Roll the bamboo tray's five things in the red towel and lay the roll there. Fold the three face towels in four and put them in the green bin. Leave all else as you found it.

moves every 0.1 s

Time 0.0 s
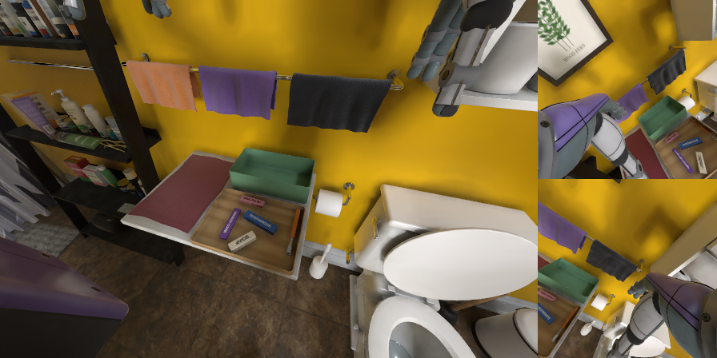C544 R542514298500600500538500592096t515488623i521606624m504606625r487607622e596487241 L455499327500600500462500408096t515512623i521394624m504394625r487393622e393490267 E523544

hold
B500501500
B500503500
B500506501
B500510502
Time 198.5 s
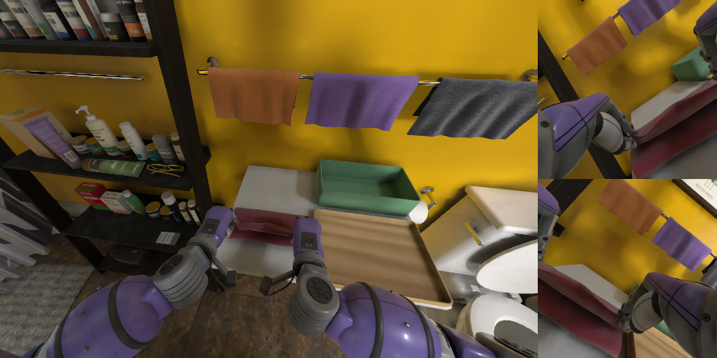C545 R521616308509585552514447584001t514535626i524549625m508552626r490544555e585592237 L473617316509585551486552416000t516465625i525450625m505449625r490457556e402592229 E509545

R498513488504500499500e500504490 L498513488505500500500e499499482
R498512490504500499500e499504490 L498511490504500500500e499499485
R499509492 L498509492503500500500
R499507494502500500500 L499507495
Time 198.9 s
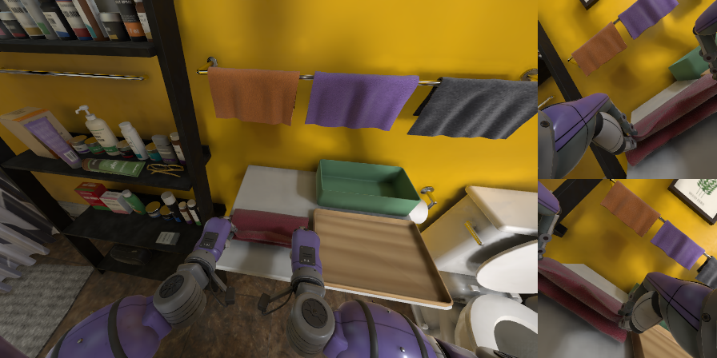C545 R520621308509583555513444582001t514535626i524549625m508552626r490544555e585595237 L471621316509583556487556419000t516465625i525450625m505449625r490457556e401592225 E509545

R500504497 L500504497501500499500
hold
hold
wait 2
R500499499 L500499499
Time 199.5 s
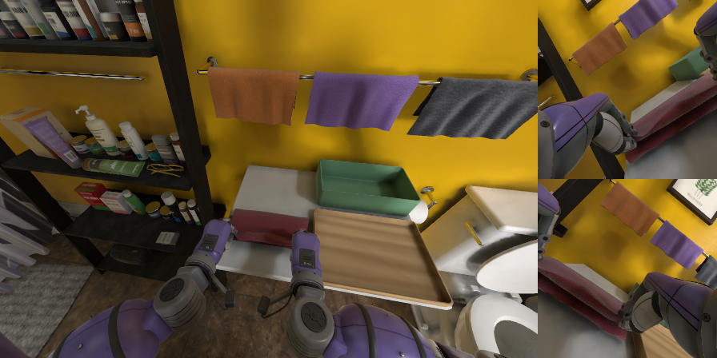C545 R519622307509582556513443581001t514535626i524549625m508552626r490544555e584595237 L471622315509582556487557419000t516465625i525450625m505449625r490457556e402592224 E509545

R500498499501500500500 L499498498501500500500
R500497498 L499497497
R499496496501500499500 L499496497501500500500
R499494495502500499500 L499495496502500500500
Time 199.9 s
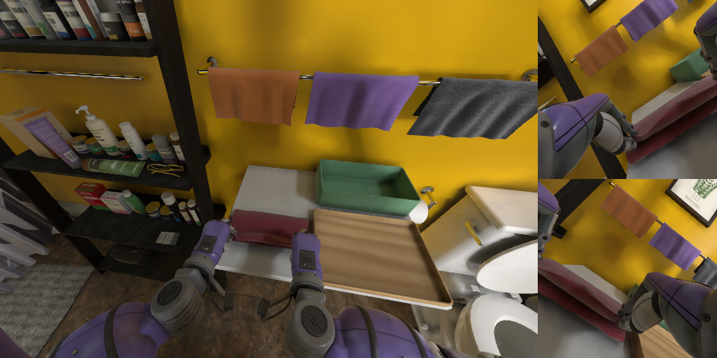C545 R519621306510581557513442580001t514535626i524549625m508552626r490544555e584595236 L471621314509581558487558420000t516465625i525450626m505449625r490457556e401592223 E509545

R499493494 L499494495502500500500
R499494493502500500500 L499493493502500500500
R499495493502500500500 L499494493502500500500
R499495493502500500500 L499496492502500500500
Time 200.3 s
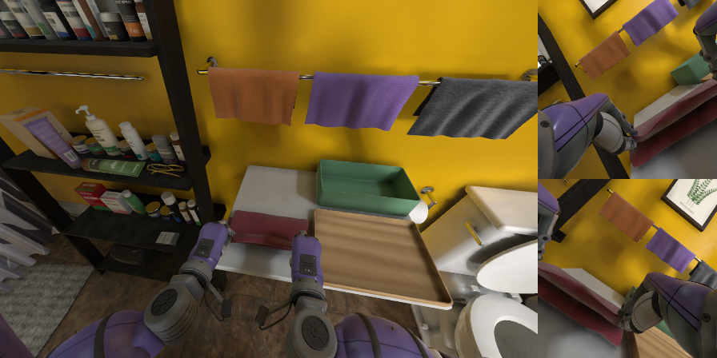C545 R519618304510580560513440579001t514535626i524549625m508552626r490544555e584596235 L470618312510580560487560421000t516465625i525450626m505449625r490457556e401591220 E509545

R499496492502500499500 L499496492502500500500
R499497492502500499500 L498496493502500500500
R499498494502500500500 L499497494
R499498496 L499498496501500500500
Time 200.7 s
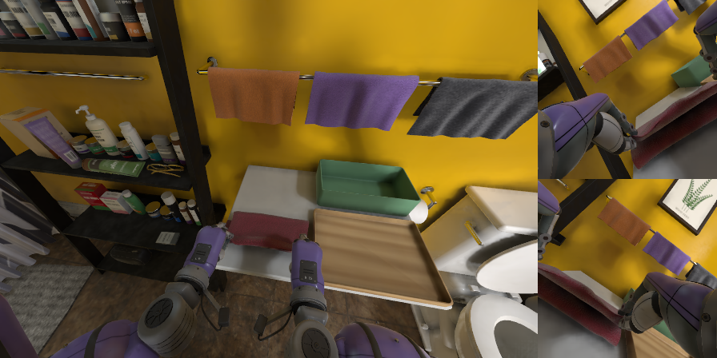C545 R518617301510578562513437577001t514535626i524549625m508552626r490544555e584596233 L470617309510578562487562423000t516465625i525450626m505449625r490457556e400590217 E509545

R500499497 L500499497
hold
L500500499
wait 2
R500501500 L500502500
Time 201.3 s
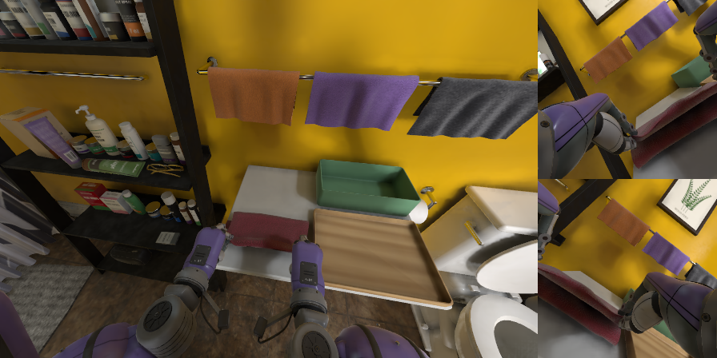C545 R518616300510578562513437577001t514535626i524549625m508552626r490544555e584596232 L470616308510578562487563423000t516465625i525450626m505449625r490457556e400589216 E509545

R500503500e500499503 L500504500
R500507500 L500507500
R500510501 L500510501
R500512502 L500512502
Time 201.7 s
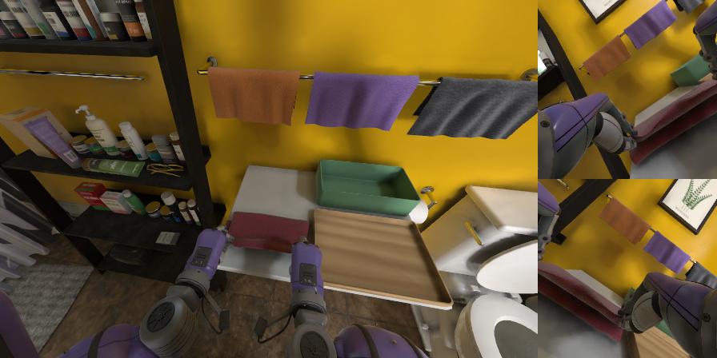C545 R518618300510578562513437577001t514535626i524549625m508552626r490544555e584596233 L470618308510578562488563423000t516465625i525450626m505449625r490457556e401590215 E509545

R500512504 L500512504
R501510506 L500510506e502502505
R502507508 L501507508
R502503510 L502503510
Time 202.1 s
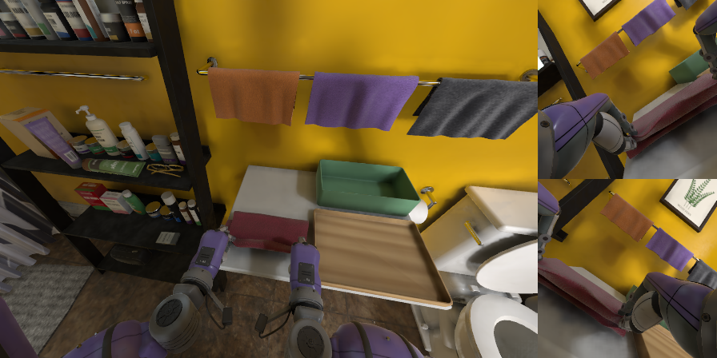C545 R520623299510578562513437577001t514535626i524549625m508552626r490544555e584596229 L471623307510578562487563423000t516465625i525450626m505449625r490457556e403591213 E509545

R502501511 L502501511
R502499511 L501498511
R502498511 L501498512
R502497511e501497509 L502498512
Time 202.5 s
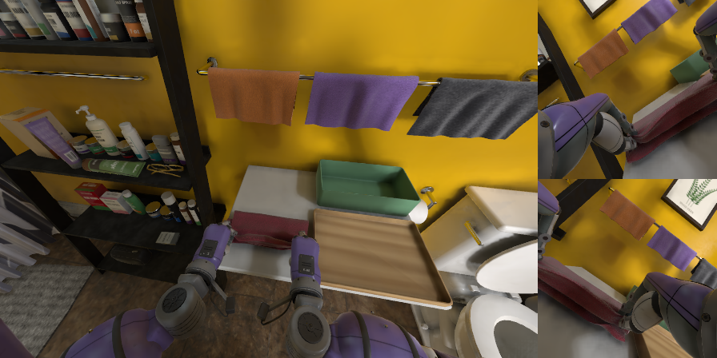C545 R520623303510578562513437577001t514535625i524549625m508552626r490544555e584595231 L472623312510578562487563423000t516465625i525450626m505449625r490457556e404592217 E509545

R502497512 L502497511
R502498510 L501497510
R501498508 L501498509
R501498506 L501499506
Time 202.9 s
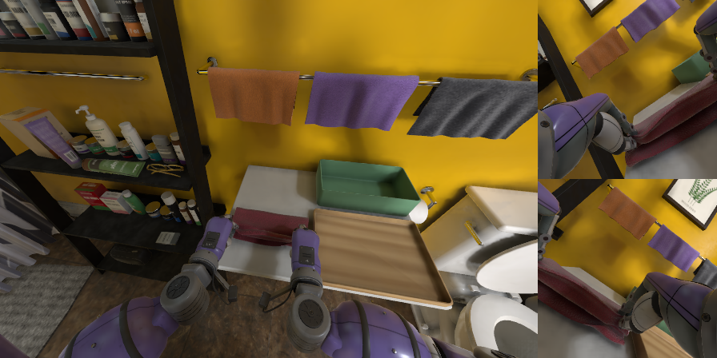C545 R520622311510578562513437577001t514535625i524549625m508552626r490544555e584595238 L471622319510578562487563423000t516465625i525450626m505449625r490457556e405594224 E509545

R501499504 L501499503
hold
hold
hold
R500498500 L500498501
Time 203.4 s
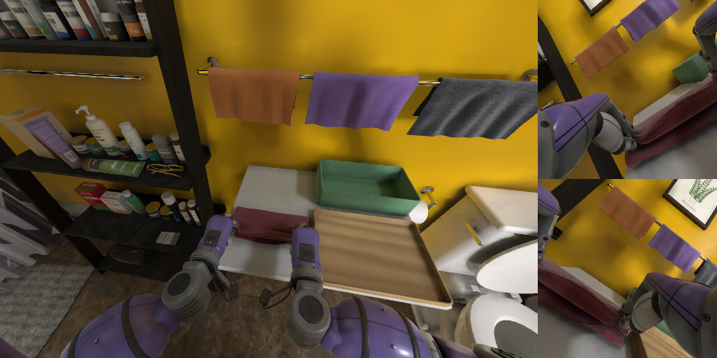C545 R521621308510578562513437577001t514535625i524549625m508552626r490544555e584594234 L473621317510578562487563423000t516465625i525450626m505449625r490457556e405594221 E509545

R500496501 L500496501
R500493501499500500500 L500492501499500500500
R501489501498500500500 L499489501498500500500
R501486501497500500500 L500486501498500500500
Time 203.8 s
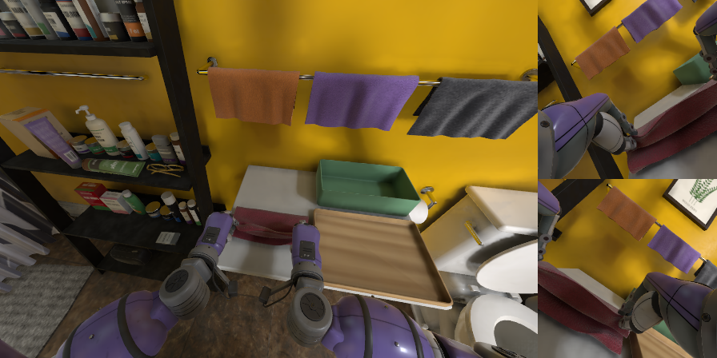C545 R520620313510578561513438577001t514535625i524549625m508552626r490544555e584594239 L472620321510579561488562422000t516465625i525450626m505449625r490457556e404594226 E509545

R500484501497500500500 L500484501498500500500e493495512
R500483501498500500500 L500484501497500501500
R500484502498500501500e502495508 L500485501497500501500
R500485501497500501500 L500485502498500500500
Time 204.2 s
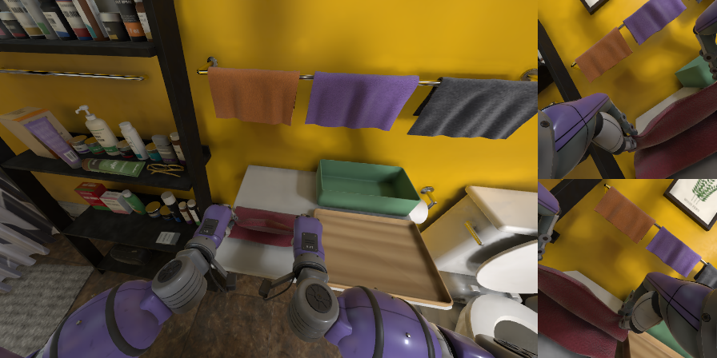C545 R520612313509581558513441580001t514535625i524549625m508552626r490544555e585593241 L472612321509581558487558420000t516465625i525450626m505449625r490457556e401592231 E509545

R501486501 L500485502498500500500
R500487501498500500500 L500486501498500501500
R500488501498500500500 L500488500498500501500
R500489500 L500490501498500500500
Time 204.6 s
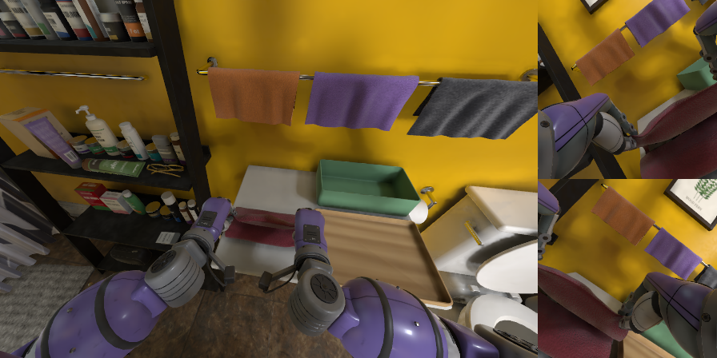C545 R521606309509583555514444582001t514535626i524549625m508552626r490544555e585591239 L473606318509583555486556418000t516465625i525450625m505449625r490457556e401591232 E509545

R500491501499500500500 L500492501
R500494501 L500493500
R500496500 L500496500
R500498500 L500498500
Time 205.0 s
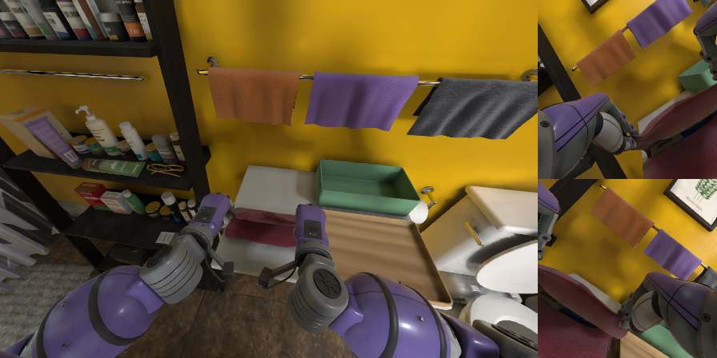C545 R520604314509584554513445582001t514535626i524549625m508552626r490544555e584592245 L472604321509584554487555417000t516465625i525450625m505449625r490457556e400591236 E509545

hold
L500500500499500500500
hold
hold
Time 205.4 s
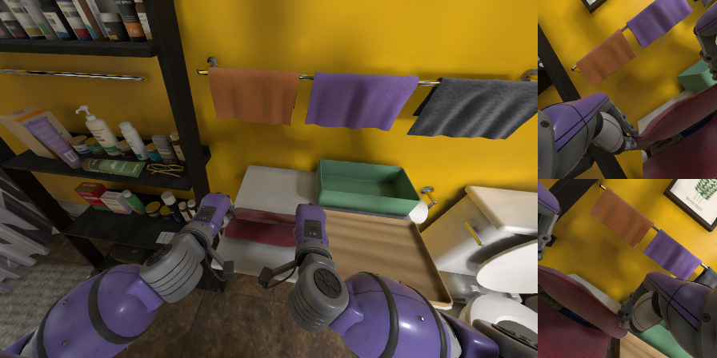C545 R520604314509584554513445582001t514535626i524549625m508552626r490544555e584592245 L472604321509584554487554417000t516465625i525450625m505449625r490457556e400591237 E509545

R500501498 L500501499
R500503497 L499503497501500500500
R499506494501500500500 L499506495502500500500
R499508492502500500500 L498508492502500500500
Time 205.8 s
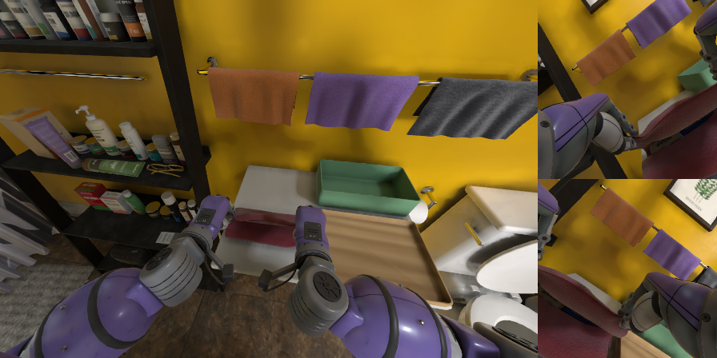C545 R520605312509583555513445582001t514535626i524549625m508552626r490544555e584592244 L472605320509583555487555418000t516465625i525450625m505449625r490457556e400591235 E509545

R498511490503500499500e502502493 L499511490503501500500
R499513489503500499500e502502493 L498513489503500500500
R499514489503500499500 L498514489503500499500
R499515490503500500500 L498514490503500499500e499499484
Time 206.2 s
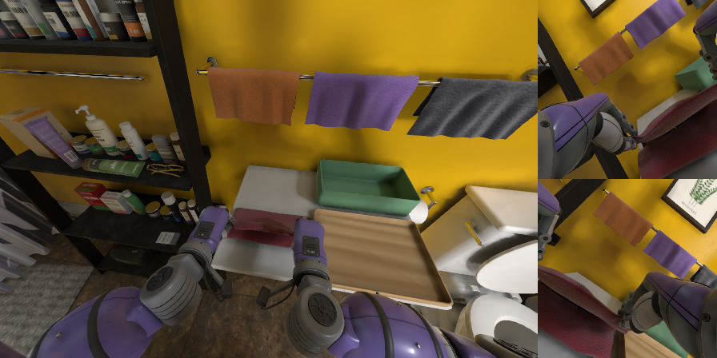C545 R520609309510581558513442580001t514535625i524549625m508552626r490544555e585593240 L471609317509581557487558420000t516465625i525450626m505449625r490457556e400591227 E509545

R498515491503500500500 L499514491503500500500e500499486
R498514492 L499515492503500500500
R499512493502500499500 L499513493
R499511492502500500500 L498511493502500499500
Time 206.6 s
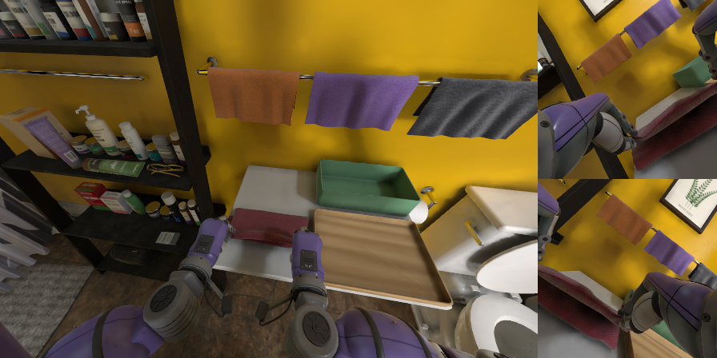C545 R519615305510579560513439578001t514535625i524549625m508552626r490544555e585595236 L471615313510579561487562422000t516465625i525450626m505449625r490457556e400591221 E509545

R499509493502500500500 L498508493
R499506493 L499506492502500500500
R499503493 L499504493
R499502493501500500500 L499502493
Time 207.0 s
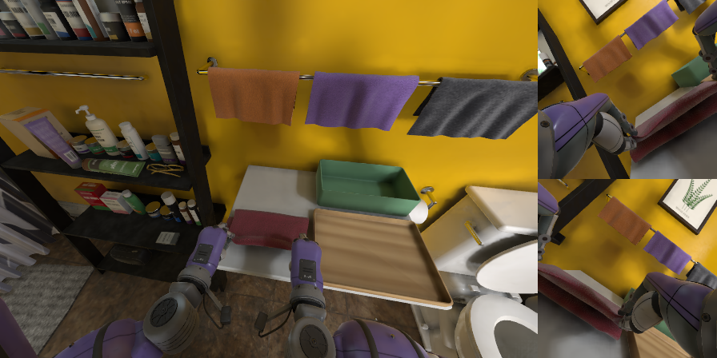C545 R519618302510578562513437576001t514535625i524549625m508552626r490544555e584596234 L470619310510577563488564424000t516465625i525450626m505449625r490457556e401590217 E509545

R499502494 L499501494
R500502496 L499501496501500500500
R500501497 L499501497
hold
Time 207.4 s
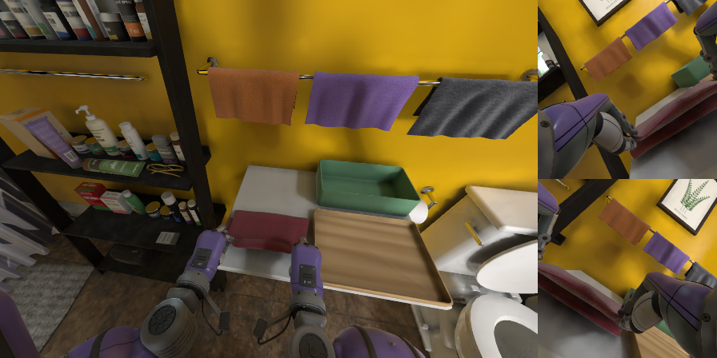C545 R518619300510577563513436576001t514535625i524549625m508552626r490544555e584597233 L470619308510577564488564424000t516465625i525450626m505449625r490457556e401590214 E509545

hold
hold
hold
R500500499501500499500 L500500499
R500500498 L500500498
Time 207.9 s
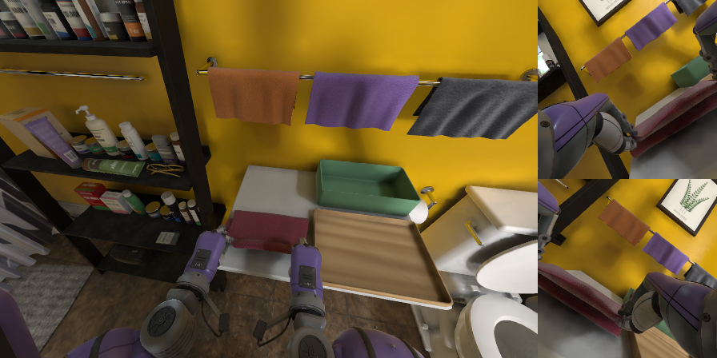C545 R518619300511576564512435575001t514535625i524549625m508552626r490544555e584597232 L470619308510577564488564424000t516465625i525450626m505449625r490457556e401589214 E509545

R499500497 L499500497
R499499496 L499499496501500500500
R499499494501500500500 L499498495
R499498493 L499498494501500500500
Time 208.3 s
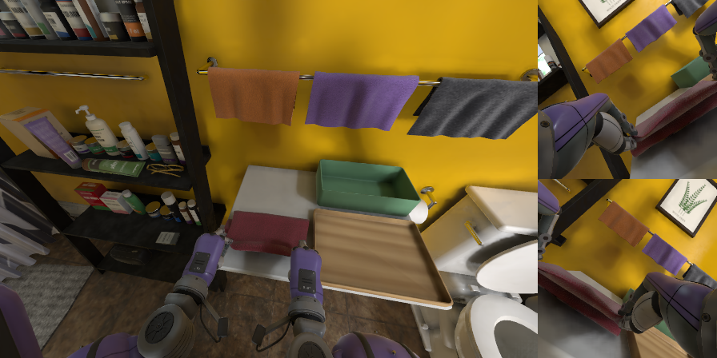C545 R518619298511576564512435575001t514535625i524549625m508552626r490544555e584597231 L469619306510576564488565425000t516465625i525450626m505449625r490457556e400589213 E509545

R499498493502500500500 L499498493501500499500
R499498494 L499498493502500499500
R500499495e502499501 L499499494
R500499495501500500500 L499499496
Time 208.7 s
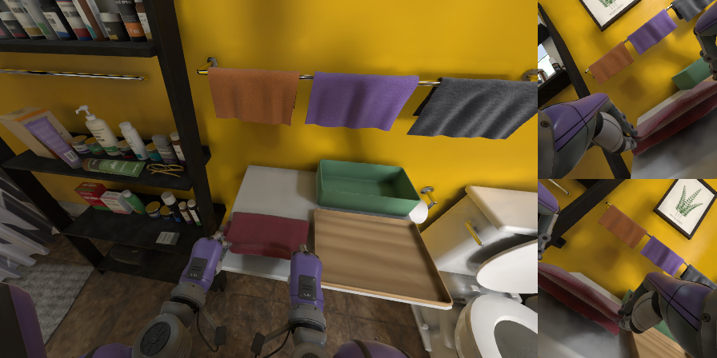C545 R518617291511575565513434574001t514535625i524549625m508552626r490544555e584597226 L470617300511575566488567426000t516465625i525450626m505449625r490457556e400587207 E509545

R500499497 L499499497
R499499498
L500500499
R500500499 L500500500501500500500
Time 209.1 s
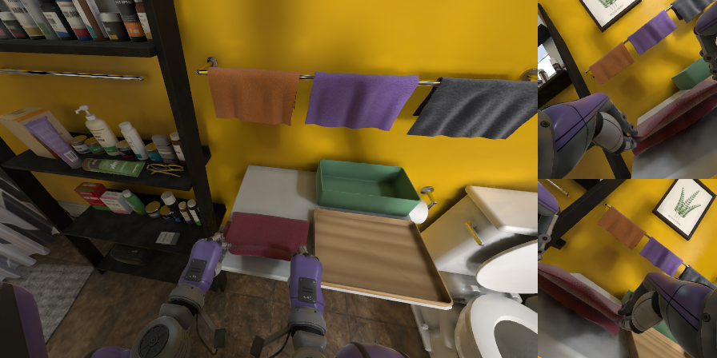C545 R517618295511574566512433573001t514535625i524549625m508552626r490544555e584597230 L469618303511575566488567426000t515465625i525450626m505449625r490457556e400587209 E509545

hold
hold
L500500499
R500501499
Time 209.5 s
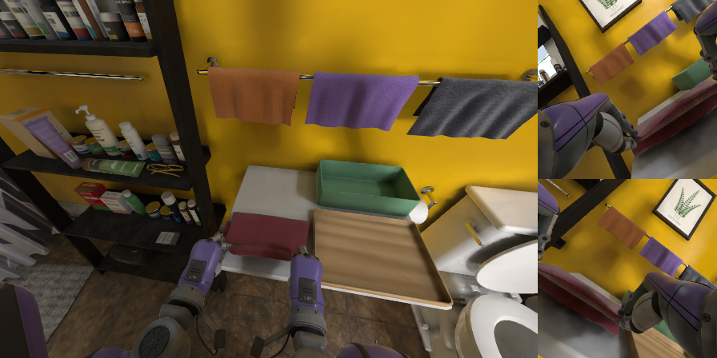C545 R517618294511574566512433573001t514535625i524549625m508552626r490544555e584597230 L469618302511574566489567427000t516465625i525450626m505449625r490457556e400587209 E509545

R500501498 L499501498
R499501497501499500500 L499501497501500500500
R499501496 L499502496
R500502496501500499500 L500502496501500500500
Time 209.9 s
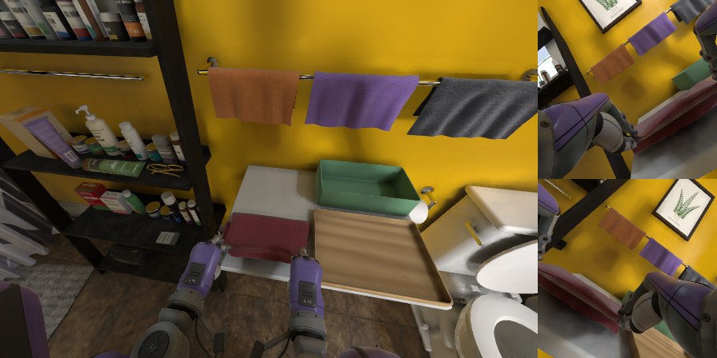C545 R517618293510574567512432573001t514535625i524549625m508552626r490544555e584597229 L469618301511573567488568427000t516465625i525450626m505449625r490457556e400587207 E509545

R500502496502500499500 L499502496501500500500e498497499
R499502496 L499502496501500500500
R499502496501500500500 L499502496501500500500
R500502497 L500501496501500500500
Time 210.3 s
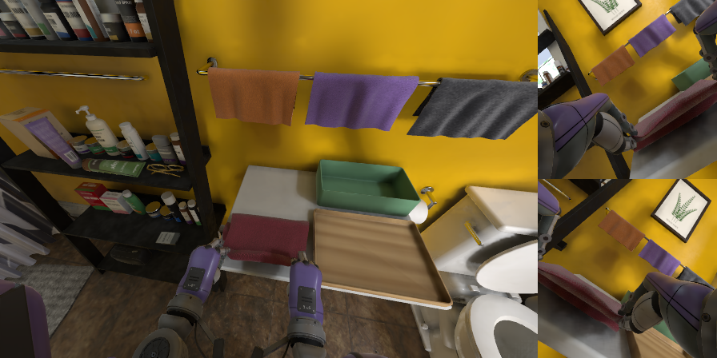C545 R517619292511572568511431571001t514535625i524549625m508552626r490544555e584598228 L468619300511573568489569428000t516465625i525450626m505449625r490457556e400586207 E509545

R500501498 L500501498
R500500498 L500501499
R500500499501500500500
hold
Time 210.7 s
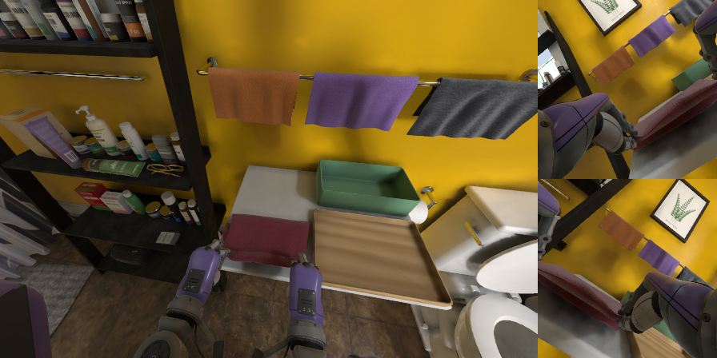C545 R518619287512572569512430571001t514535625i524549625m508552626r490544555e584597223 L469619296511572568488569429000t516465625i525450626m505449625r490457556e400585203 E509545

hold
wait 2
R500500501499500500500 L500500501
R500499503 L500499503
R501499505499500500500 L500499505499500500500
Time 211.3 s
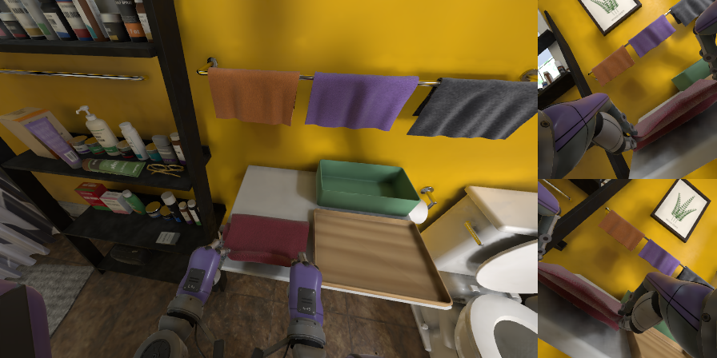C545 R518619287512572568512431571001t514535625i524549625m508552626r490544555e584597224 L469619296511572568488569429000t516465625i525450626m505449625r490457556e400585203 E509545

R501499506499500500500 L501499506
R501499506498500500500 L501499506498501500500
R501498507498500501500 L501499507
R501499507498500501500 L501498507498500501500
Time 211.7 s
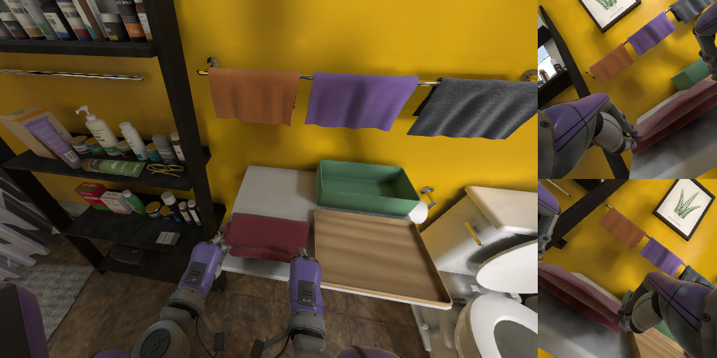C545 R518618290511574567512432573001t514535625i524549625m508552626r490544555e584597225 L470619298512574566488567427000t516465625i525450626m505449625r490457556e400586206 E509545

R501499506 L501498506
R501499505499500500500 L501499505499500500500
R501499503499500500500 L500499503499500500500
R501500502 L500500502
